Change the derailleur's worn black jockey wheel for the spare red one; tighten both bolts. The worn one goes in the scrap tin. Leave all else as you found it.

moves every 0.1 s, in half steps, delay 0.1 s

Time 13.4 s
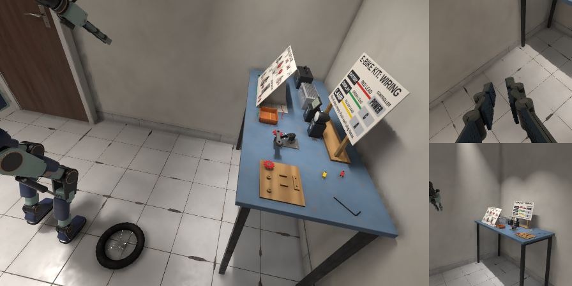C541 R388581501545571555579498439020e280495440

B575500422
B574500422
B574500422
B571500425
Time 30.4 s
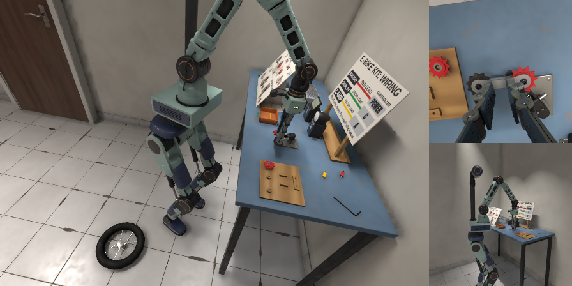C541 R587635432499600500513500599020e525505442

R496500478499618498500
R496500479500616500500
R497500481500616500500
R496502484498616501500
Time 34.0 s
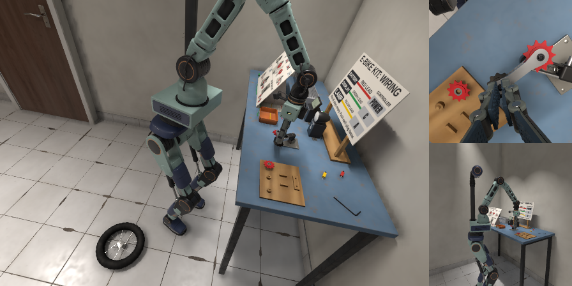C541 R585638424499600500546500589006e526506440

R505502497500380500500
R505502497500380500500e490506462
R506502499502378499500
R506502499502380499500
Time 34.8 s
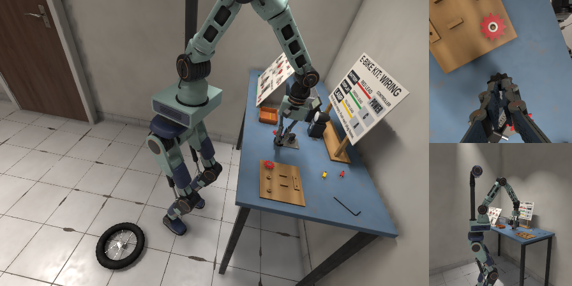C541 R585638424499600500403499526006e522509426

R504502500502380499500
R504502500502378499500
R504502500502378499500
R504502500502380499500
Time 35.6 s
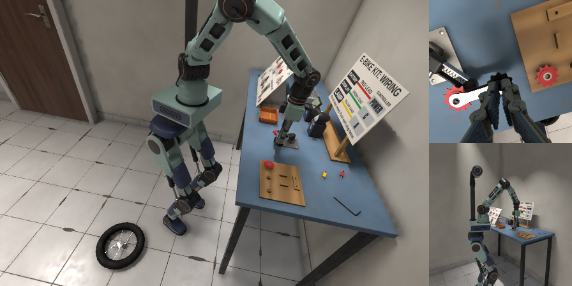C541 R585638424499600500482500402006e517516410

hold
R504502498500500500514
hold
hold
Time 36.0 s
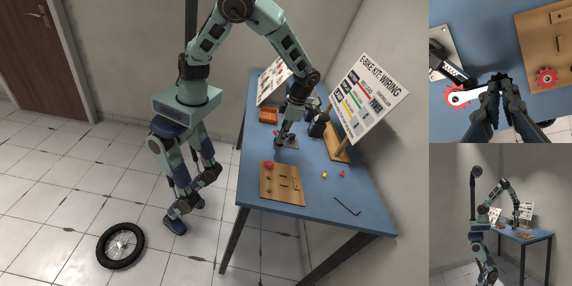C541 R586638424499600500484500401008e517516409

hold
R500502500499506498500
R500500500499548498500
R500498500500594500500
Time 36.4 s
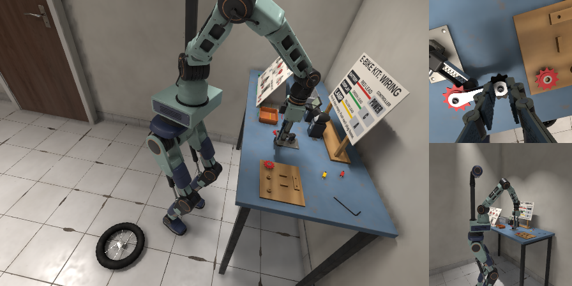C541 R586638424500600500482500402020e517516410

R501496502500614500500
R500496500500618500500
R500498500500620500500
R502498499500620500500
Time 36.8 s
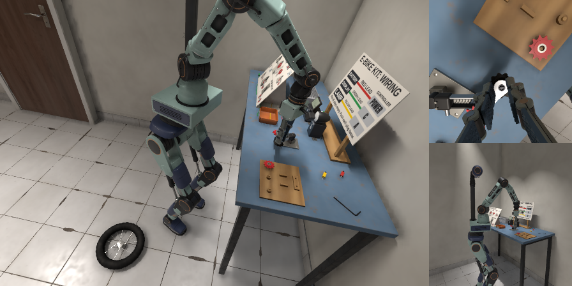C541 R586638424500600501418500443020e519511418

R500498500498618501500
R500500500498616501500
R500500500500618500500
R500500500499620498500
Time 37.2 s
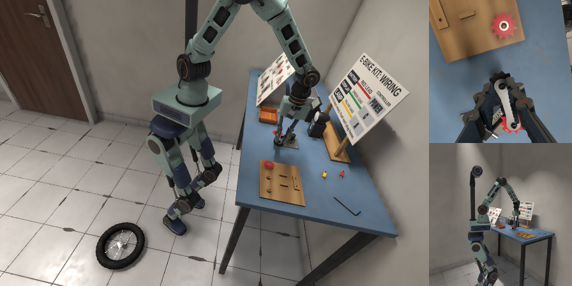C541 R586637424499600500404499529020e522508427

R500500500499620498500
R500500500500618500500
R500500500500616500500
R500500500500616500500
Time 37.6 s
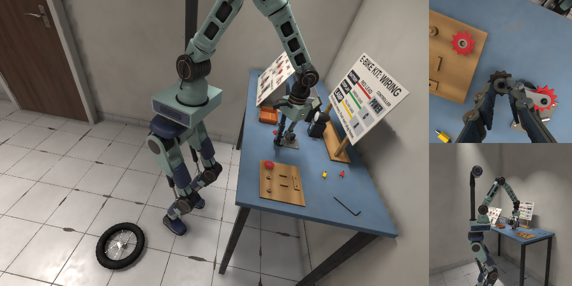C541 R586638424500600500464500593020e524507434

R498500501500618500500
R500500500500620500500
R500500500500618500500
R500500500499618498500
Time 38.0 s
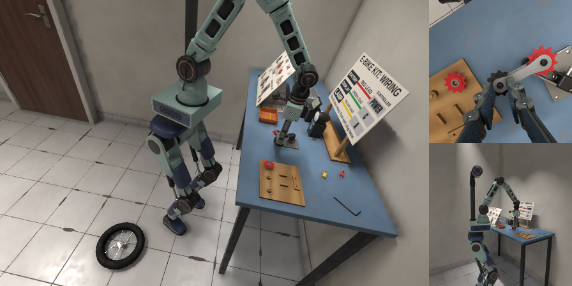C541 R586638424499600501550500586020e526506440

R500498500497616499500e505498520
R500498500500616500500
R500500500500620500500
R500502500500620500500
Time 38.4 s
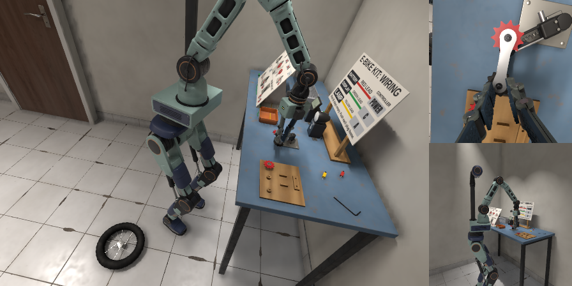C541 R586637424500600500599500515020e528505445

R500500500499620498500
R500500500499618498500
R500502500500618500500
R500504500500618500500
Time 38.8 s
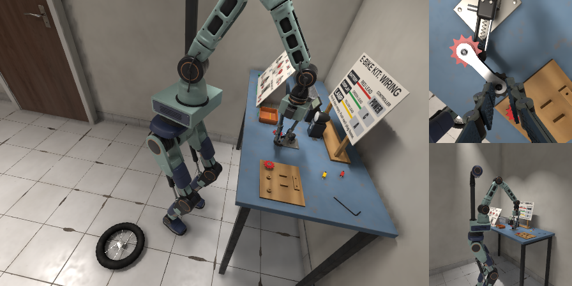C541 R586637424500600500573500432020e530506450

R500504500498618501500
R498504501498610501500
R500502500499568498500
hold
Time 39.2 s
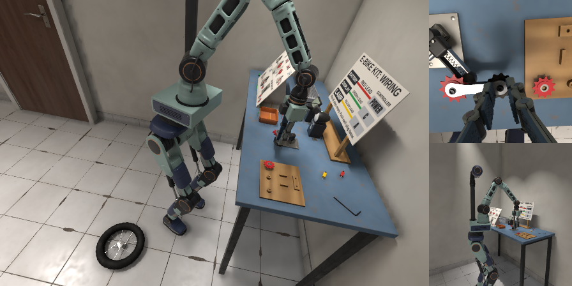C541 R586638424499600500495500400020e533507456

hold
hold
R499500503500500500480
hold
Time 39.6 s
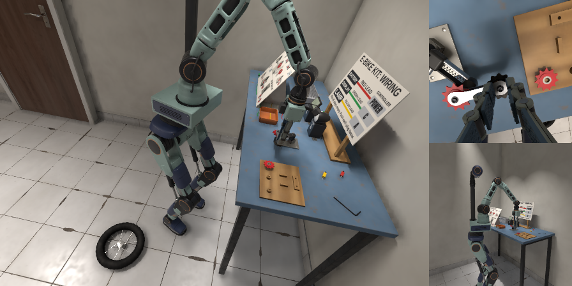C541 R586638424500600500484500401020e533507457

hold
R500500500500492500500
R500500500501450502500
R500500500501404502500
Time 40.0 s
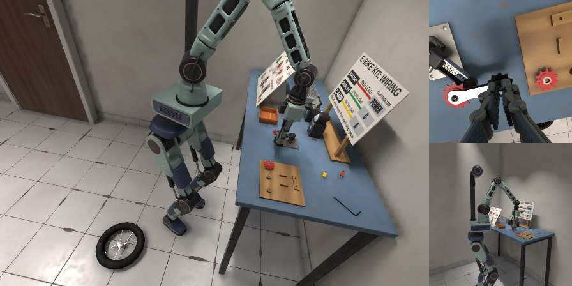C541 R586638424500600500491500400006e532507457

R500500500500384500500
R500500500500382500500
R500500500501382502500
R500500500501384502500
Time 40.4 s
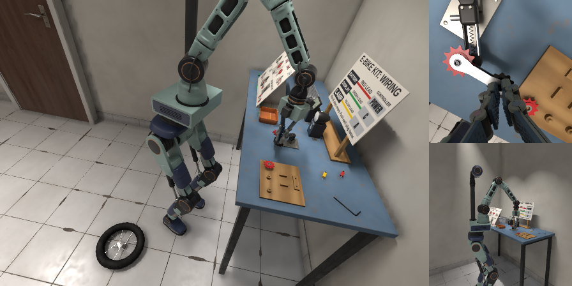C541 R586638424500600500570500429006e530506452

R499500498501382502500
R501502497500380500500
R501502497500382500500
R502502499501382502500
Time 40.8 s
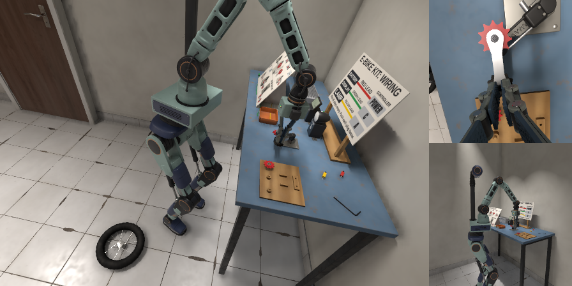C541 R585638424500600500600500510006e528505447

R502502499501382502500e490502467
R504502498501382502500
R504502498502382499500
R504502498502382499500
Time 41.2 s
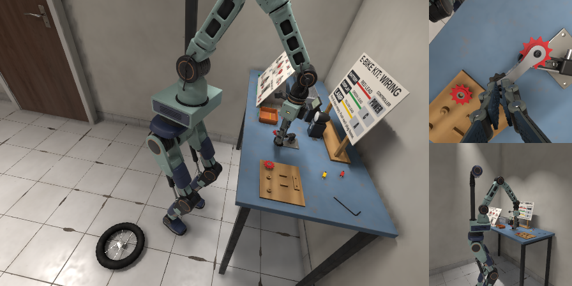C541 R585638424499600500554501584006e526506440

R504502498500382500500
R504502500500380500500
R504502500500384500500
R503502501500382500500
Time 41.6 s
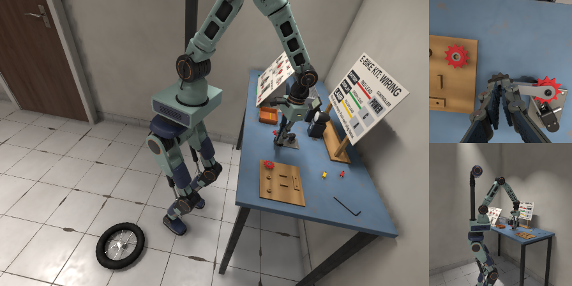C541 R585638424499600500469500595006e524506434

R503502501500380500500
R503502501501380502500
R503502501501380502500
R502502504503382501500
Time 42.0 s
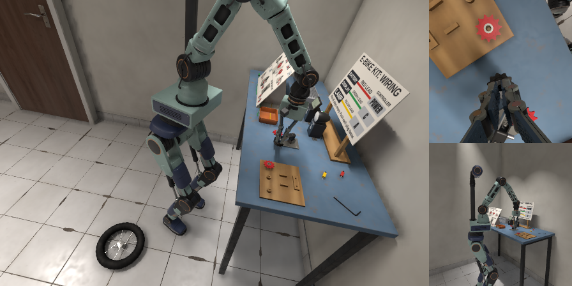C541 R585638424499600500406499534006e522508428

R501502502502384499500e487516455
R501502502502382499500
R501502502503382501500
R501502502501382502500
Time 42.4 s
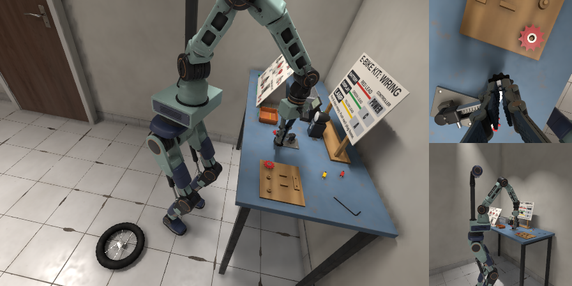C541 R585638424500600500414500448006e519511419

R499502503500382500500
R499502503502390499500
R498502501503432501500
R498502501501478502500
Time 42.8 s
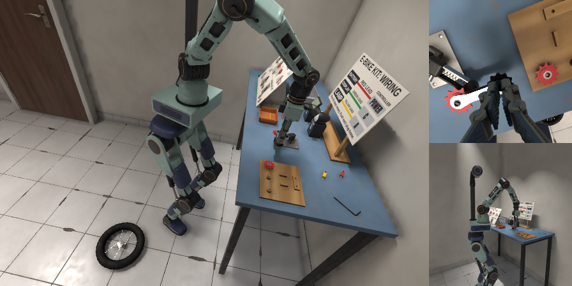C541 R585638424500600500480500402006e517515411

hold
hold
R498502501500500500514
hold
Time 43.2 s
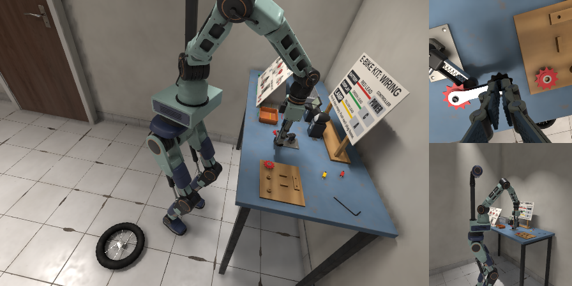C541 R585638424500600500484500401006e516516409

hold
hold
R502498499500528500500
R502496499500574500500
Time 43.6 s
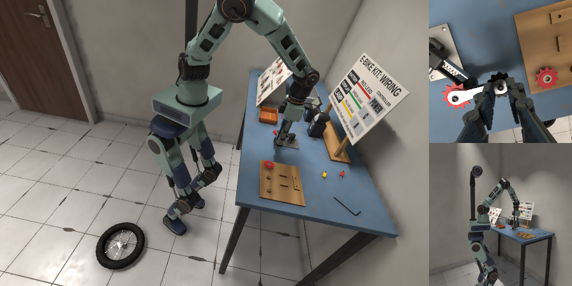C541 R585638424500600500482500402020e516516409

R501496502500608500500
R500496500500616500500
R500496500500616500500
R500498500500618500500
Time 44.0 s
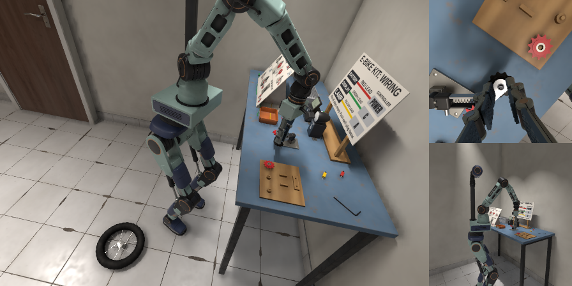C541 R585637424499600500417500444020e518512417

R500500500499618498500
R500500500499620498500
R500500500500616500500
R500500500500616500500
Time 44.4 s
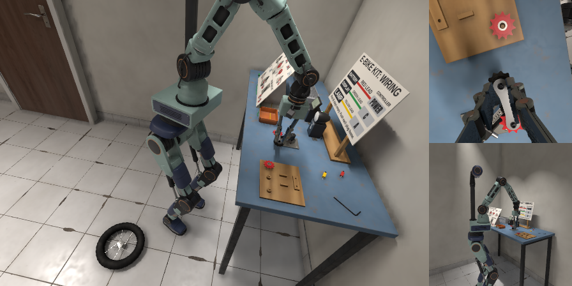C541 R585637424500600500405500530020e521508426

R500498500500620500500
R500498500500620500500
R500500500500618500500
R500500500500618500500
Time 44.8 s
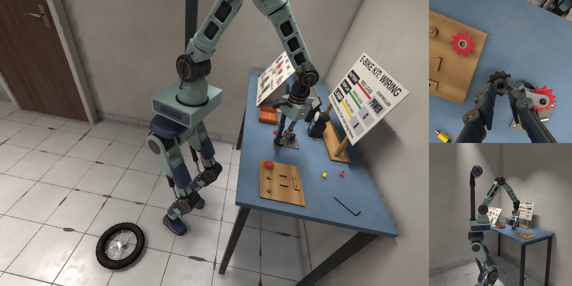C541 R586637424500600500464499593020e523506433

R500500500500618500500
R500500500498616501500
R500500500498618501500e506498521
R501500502499620498500
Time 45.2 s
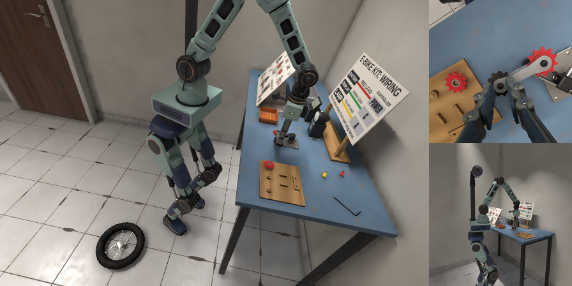C541 R586637424499600500550500586020e525506439

R500500500499618498500
R500500500500618500500
R500500500500616500500
R500500500499618498500
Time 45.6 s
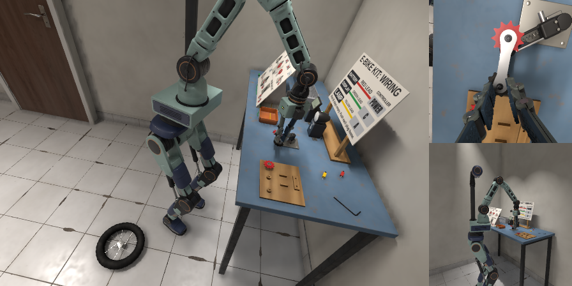C541 R586637424499600500599501514020e527505444

R500500500499618498500
R500500500500616500500
R500502500500618500500
R500502500498620501500
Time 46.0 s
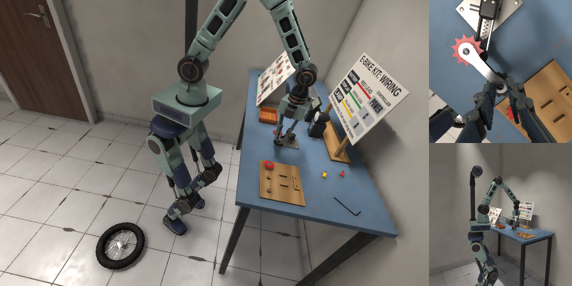C541 R586637424500600501573501432020e529505449

R500504500498618501500
R500504500499618498500
R500504500499592498500
R500502500500544500500
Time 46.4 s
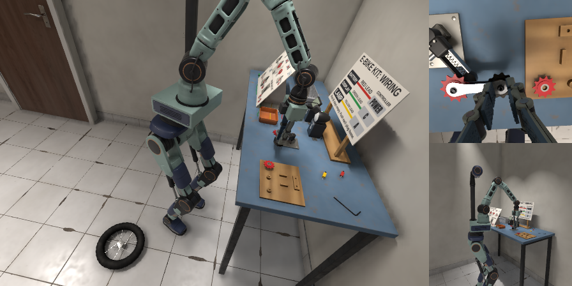C541 R586638424500600500495500400020e532506455

hold
hold
hold
R500498500500500500500
R500500500500500500480
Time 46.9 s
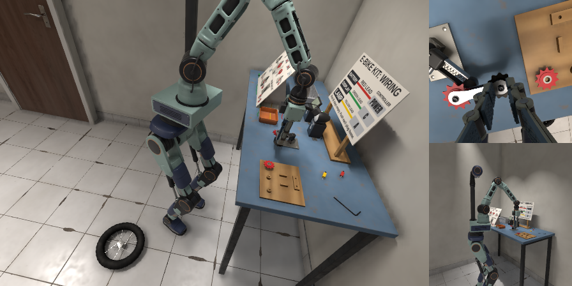C541 R586638424499600501484500401020e533507456

R500500500
hold
hold
hold
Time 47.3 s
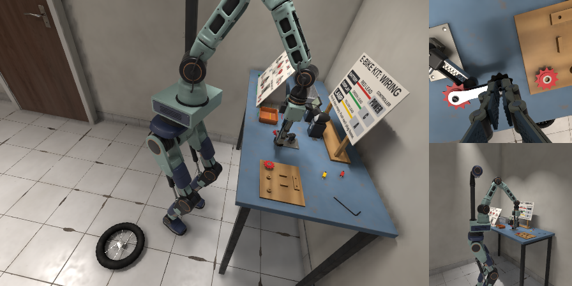C541 R586638424499600501484500401007e532507456

hold
R500500500500492500500
R500500500500450500500
R498500501500406500500
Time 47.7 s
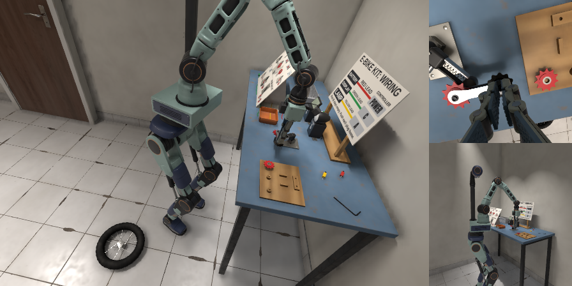C541 R586638424499600500492500400006e532507456

R498500501500386500500
R500500500501384502500
R499500498501382502500e489498465
R499500498501382502500
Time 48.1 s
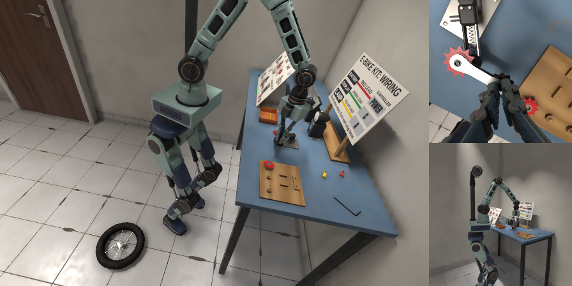C541 R586638424499600500569500428006e530506452

R499500498502382499500
R501500497503380501500
R501500497501380502500
R501500497500380500500
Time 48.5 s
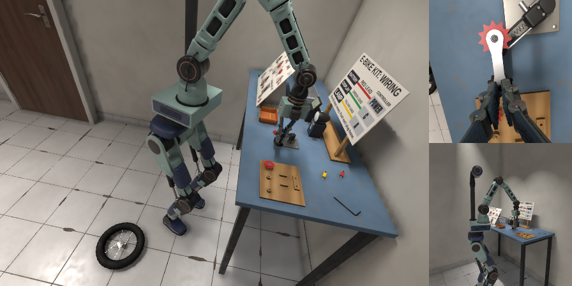C541 R585638424499600501600501509006e528505445

R501500497500382500500
R504500498500382500500
R504500498500382500500
R504500498500380500500
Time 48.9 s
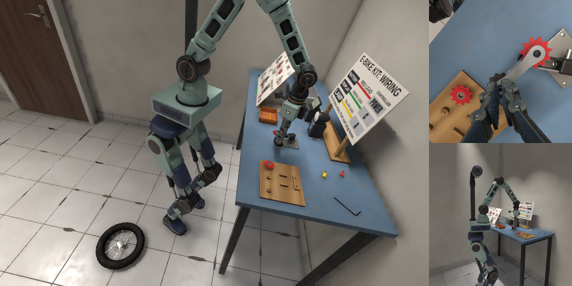C541 R585638424499600500555500583006e526506440

R504500498500380500500
R504500500500382500500
R504500500500384500500
R504500500500382500500
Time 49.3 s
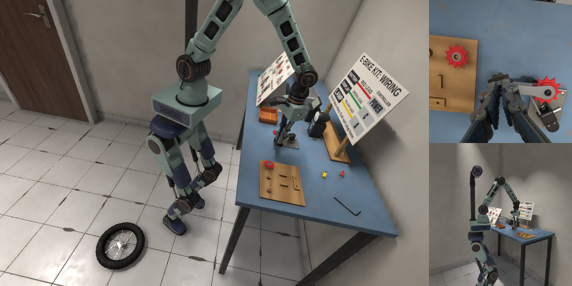C541 R585638424499600500469500595006e524506434

R504500500503380501500e489510461
R503500501503382501500
R504500503502382499500
R504500503500382500500
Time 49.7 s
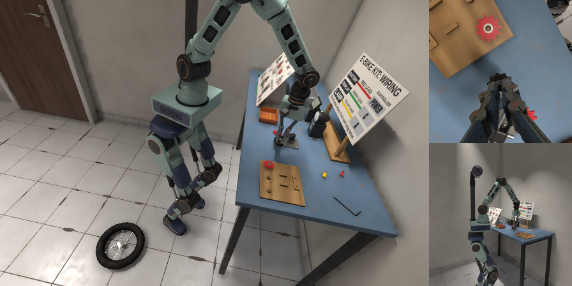C541 R585638424499600500406499534006e522508427

R502500504500382500500
R501500502502384499500e486518453
R501502502503382501500
R501502502503380501500
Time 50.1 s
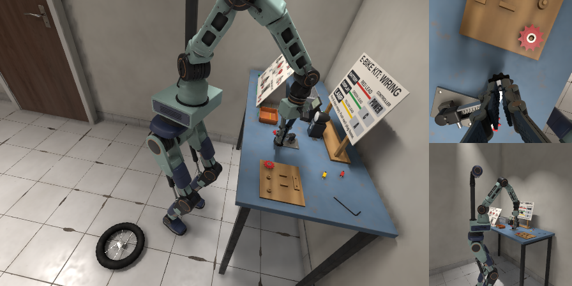C541 R585638424499600499414499448006e519511419

R501502502503382501500
R501502502502390499500
R500502500500434500500
R500502500500476500500
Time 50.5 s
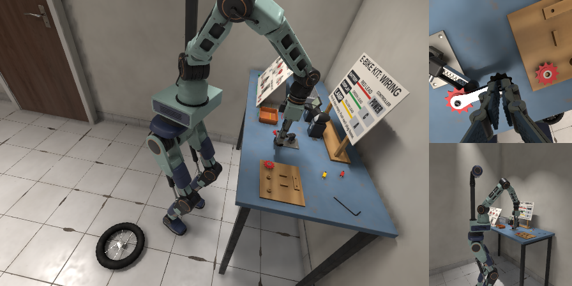C541 R586638424500600500480500402006e516516410

hold
hold
R500502500500500500515
R500502500500500500514
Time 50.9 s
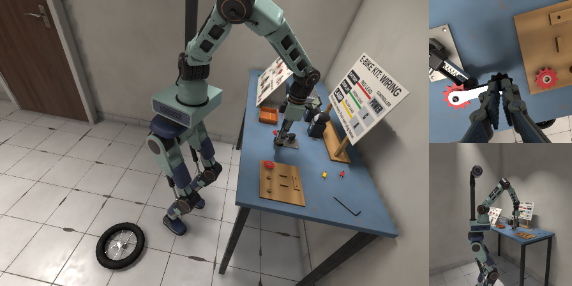C541 R586638424500600500484500401007e516517408

hold
hold
R498498501500508500500
R498496501500550500500
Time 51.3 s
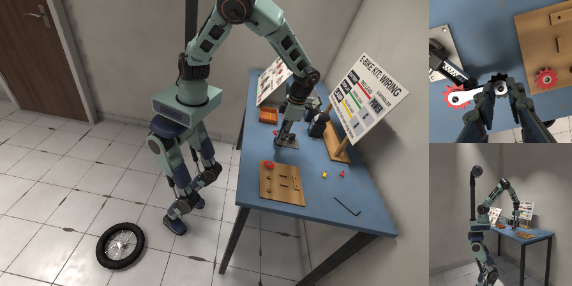C541 R586638424500600500484500401020e516517408

R500496500500594500500
R503496501500616500500
R500496500500618500500
R500498500499618498500
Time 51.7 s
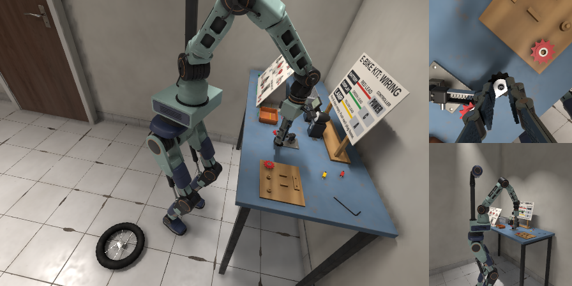C541 R586637424499600500424499435020e518513415

R500500500499620498500
R500500500500618500500
R500500500500618500500
R500498500500618500500
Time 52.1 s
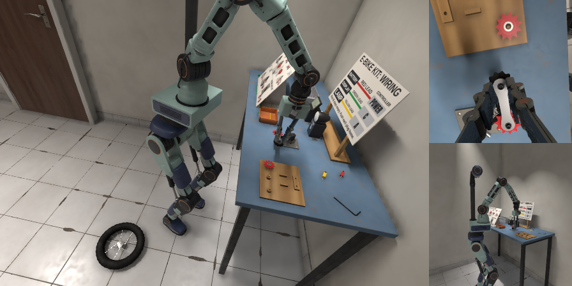C541 R585637424499600500402499519020e520509424

R498500501500618500500
R500500500499618498500
R500500500499618498500
R500500500500618500500
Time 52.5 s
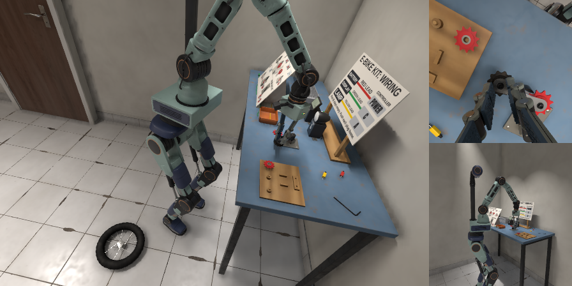C541 R586637424500600500453500588020e523507432

R500500500500620500500
R500500500500616500500
R500500500500618500500
R502500499500618500500e507500519
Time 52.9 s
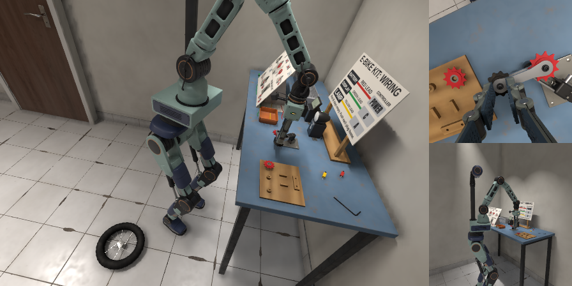C541 R585637424499600500540500592020e525506438

R500500500499618498500
R500500500499618498500
R500500500500618500500
R500500500500618500500
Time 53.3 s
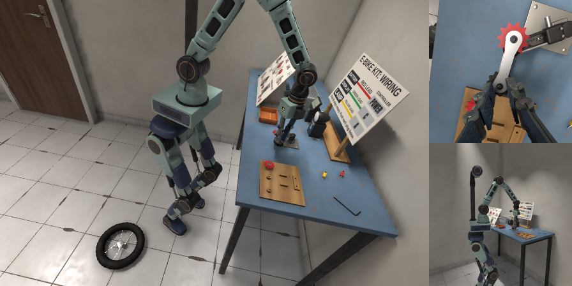C541 R586637424500600500597500526020e526505443

R500500500500618500500
R500500500500618500500
R500502500500618500500
R500502500497620499500
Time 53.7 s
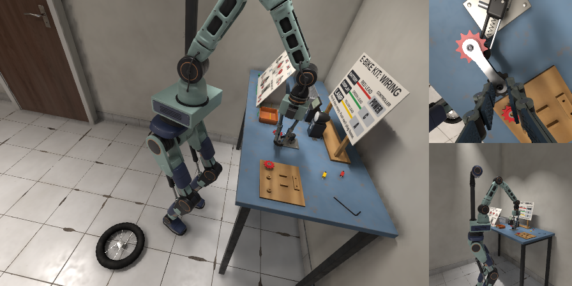C541 R586637424499600501581501441020e529505448

R498502501497620499500
R500504500500618500500
R500504500500608500500
R500502500500570500500e504502509
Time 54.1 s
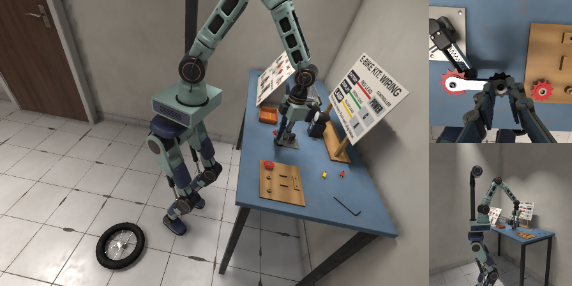C541 R586638424499600501504501400020e531506454

hold
hold
hold
hold
hold
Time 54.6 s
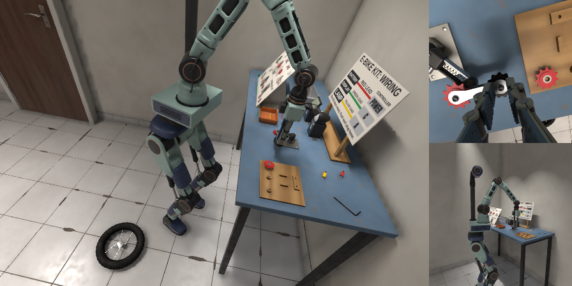C541 R586638424499600501484500401020e532506455

R500500500500500500480
hold
hold
hold
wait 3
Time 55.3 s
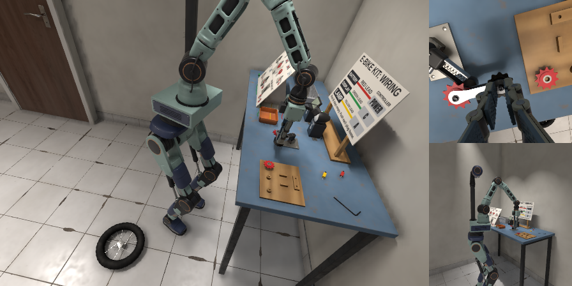C541 R586638424499600501484500401009e532506455

R500502500
hold
hold
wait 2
R500502500500452500500
